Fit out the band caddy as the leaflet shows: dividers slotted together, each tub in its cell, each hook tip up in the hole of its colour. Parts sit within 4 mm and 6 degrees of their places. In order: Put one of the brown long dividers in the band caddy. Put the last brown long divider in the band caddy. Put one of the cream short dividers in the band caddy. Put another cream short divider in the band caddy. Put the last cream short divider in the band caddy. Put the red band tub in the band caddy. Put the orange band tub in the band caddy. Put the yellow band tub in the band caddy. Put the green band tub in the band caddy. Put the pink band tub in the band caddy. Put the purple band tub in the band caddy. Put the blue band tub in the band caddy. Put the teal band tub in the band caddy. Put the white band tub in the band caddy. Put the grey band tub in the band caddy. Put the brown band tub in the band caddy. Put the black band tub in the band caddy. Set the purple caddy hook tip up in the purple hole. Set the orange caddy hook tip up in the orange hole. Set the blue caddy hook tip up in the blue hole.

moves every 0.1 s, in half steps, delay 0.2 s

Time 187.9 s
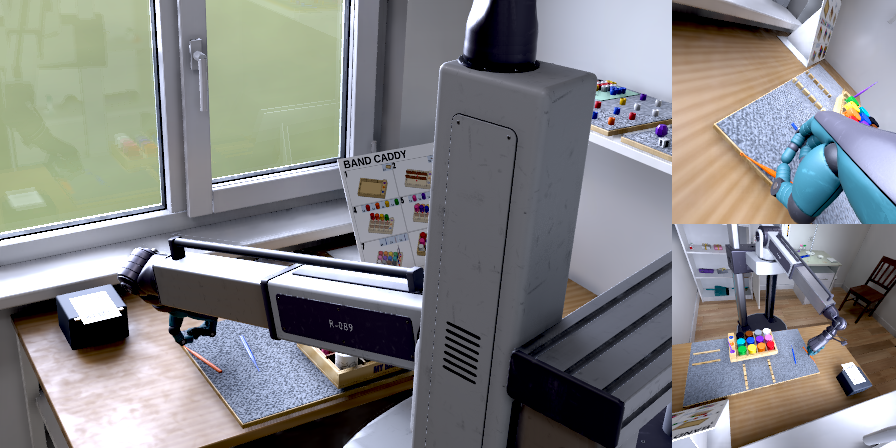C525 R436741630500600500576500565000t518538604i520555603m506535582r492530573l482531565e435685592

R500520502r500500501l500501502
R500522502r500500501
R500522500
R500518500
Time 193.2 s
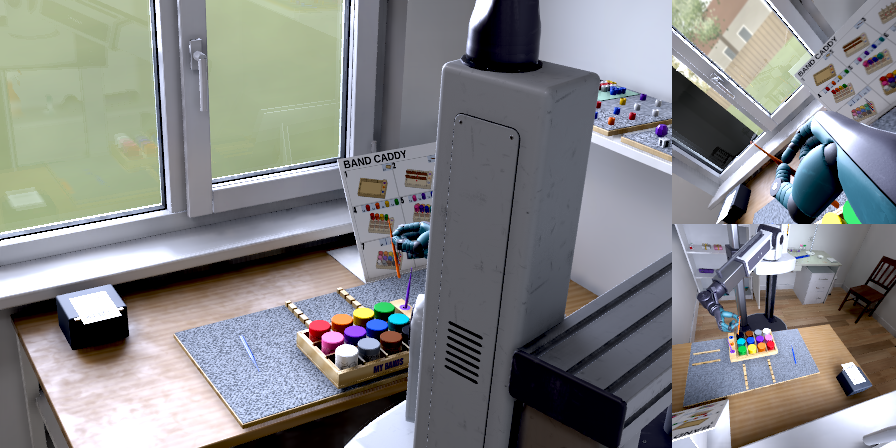C525 R535694652401508488488504599000t518538604i519554603m507534579r492529571l483531563e581685607

R507572505502494511500
R498554502
R496530499
R496510499500500500500
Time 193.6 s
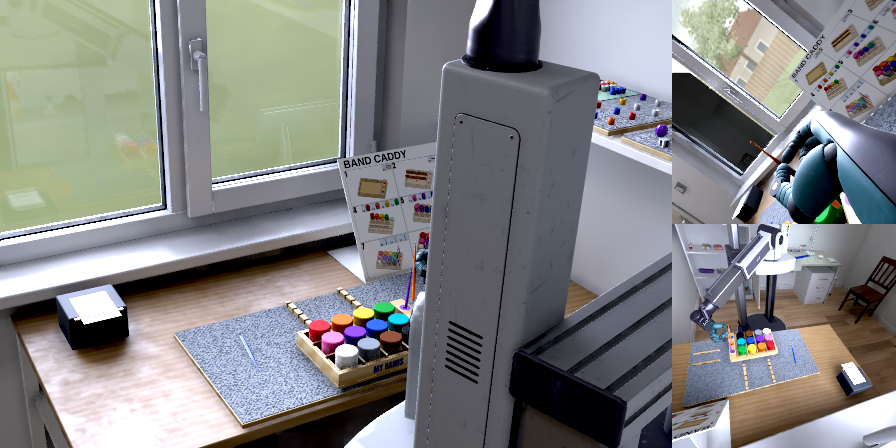C525 R544709655402492481481496598000t518538604i519554603m507534579r492529571l483531563e591708615

hold
hold
hold
R498500502
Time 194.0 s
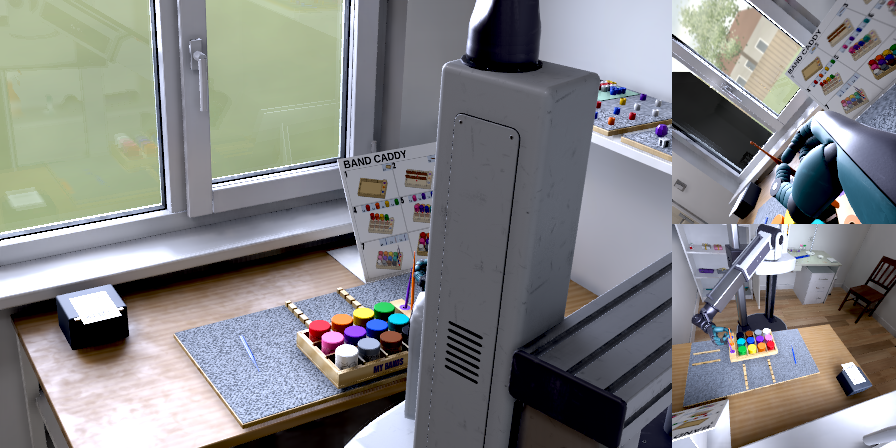C525 R544713654402492480481496598000t518538604i519554603m507534579r492529571l483531563e590711615

hold
R495500503
hold
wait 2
R510504489501500504500
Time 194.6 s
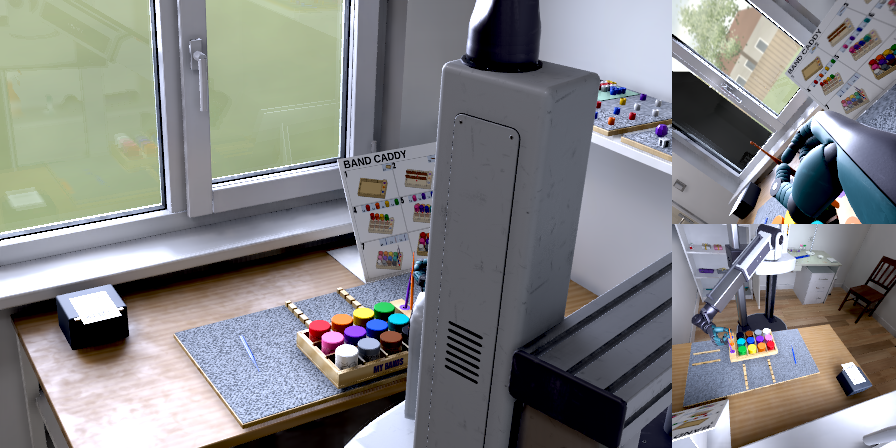C525 R544713655402492480481496598000t518538604i519554603m507534579r492529571l483531563e590711616

R520508479503500509500
R517508482
R508508489
R501508494
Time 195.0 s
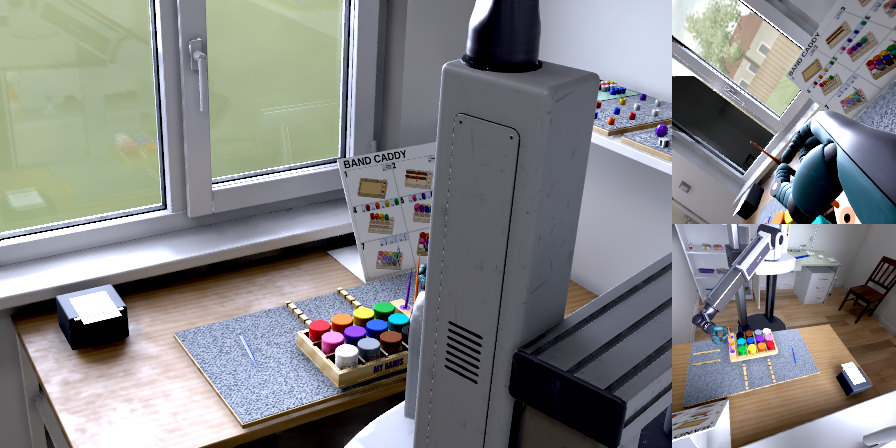C525 R546714652403489480481494598000t518538604i519554603m507534579r492529571l483531563e592713614

R498510498
R498516500
R498520502
R498514502
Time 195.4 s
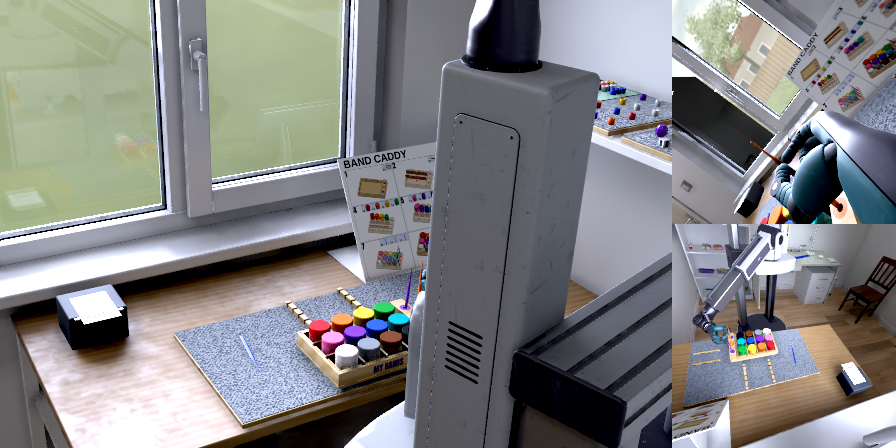C525 R547716651403488480481494598000t518538604i519554603m507534579r492529571l483531563e593715612

R498506502
hold
hold
R498488500
R497480504
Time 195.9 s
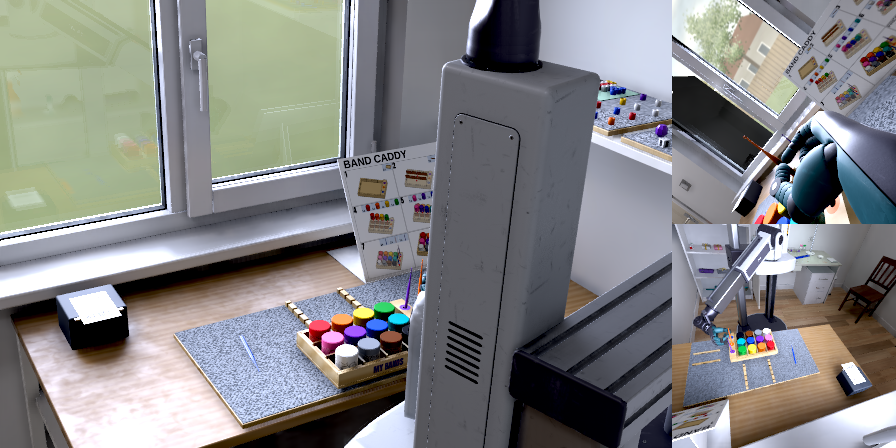C525 R547718651403488480481494598000t518538604i519555603m507534579r492529571l483531563e593718613

R492488515498500500500
R484502524496498499500
R487506518
R495502507
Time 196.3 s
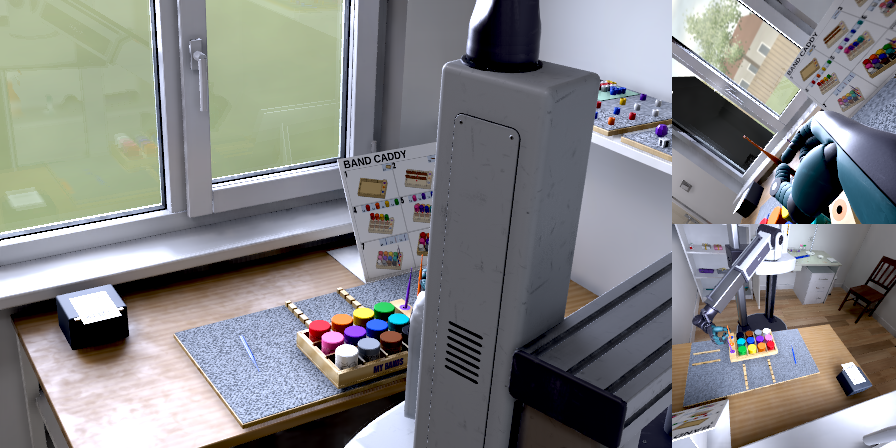C525 R547716652403488480481495598000t518538604i519555603m507534579r492529571l483531563e593715614

hold
hold
R504500490497502495500
R507500481495500491500
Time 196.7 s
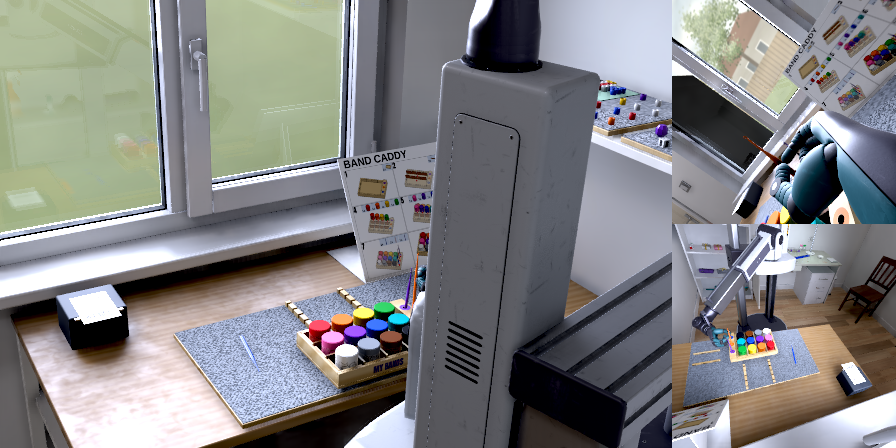C525 R545716654403488479480496598000t518538604i519555603m507534579r492529571l483531563e592716616

R507502483497500493500
R504506488
R501506494
R498508500
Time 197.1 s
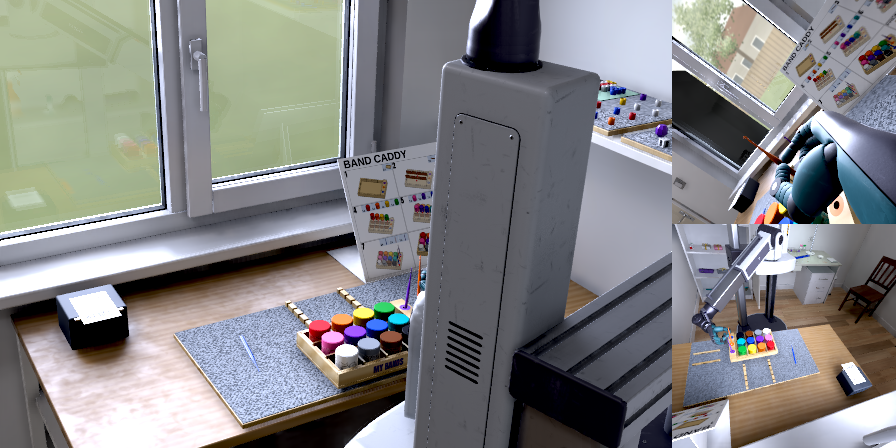C525 R547717651402492480480499598000t518538604i519555603m507534579r492529571l483531563e593714613

R498510502
R498512502
hold
hold
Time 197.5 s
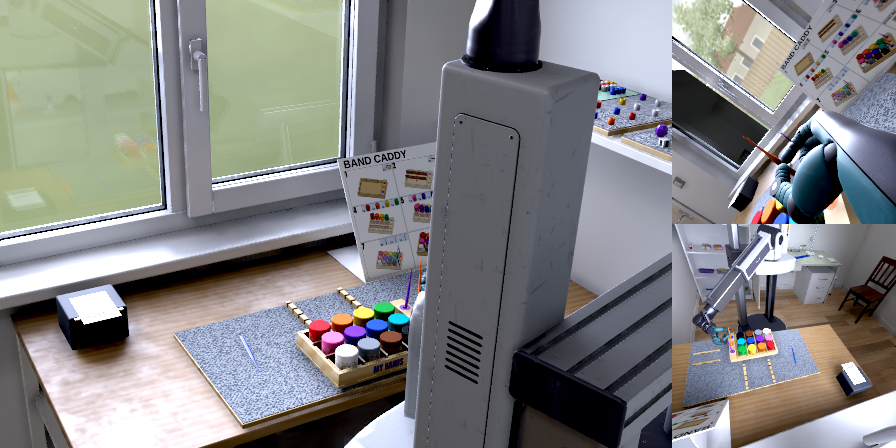C525 R547719651402492480480499598000t518538604i519555603m507534579r492529571l483531563e593715612

hold
R498520500
R498538500
R498538502
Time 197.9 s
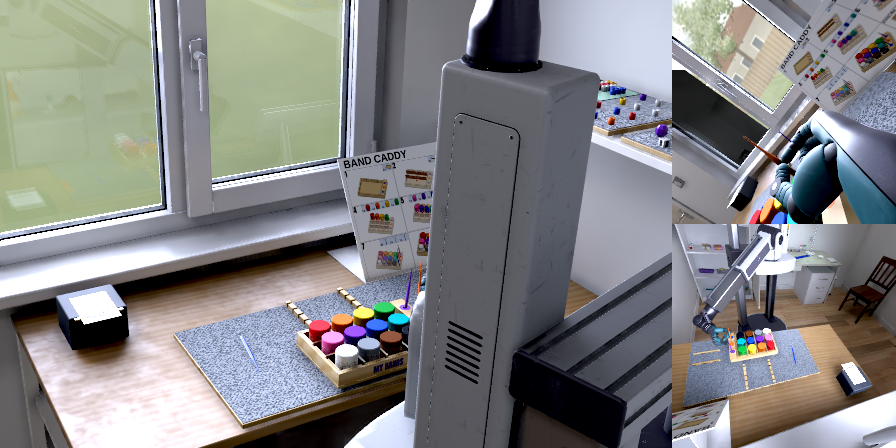C525 R547720651402492480480499598000t518538604i519555603m507534579r492529571l483531563e593716612

R498530502
R498518500
R498510500500500502500
R498506502
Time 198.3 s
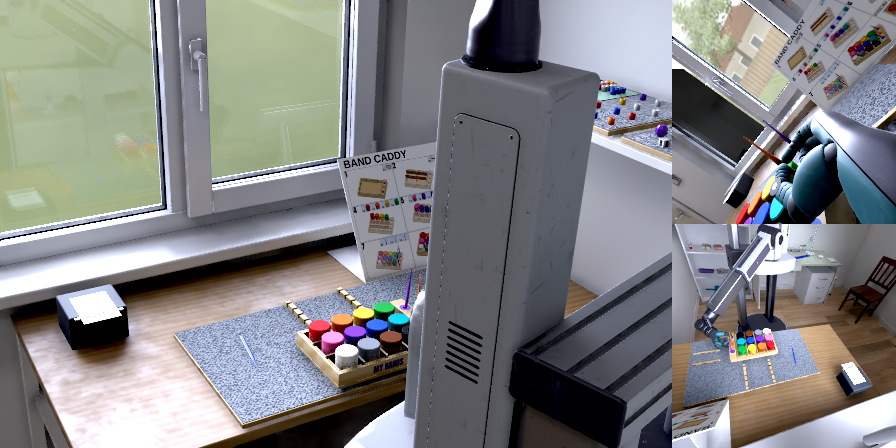C525 R547727651402492480480499598000t518538604i519555603m507534579r492529571l483531563e594723613

R498504502
Rt500501500i500499500r500500499
Rt500499500i500501500r500500499l501500500
Rr499500500l499500500
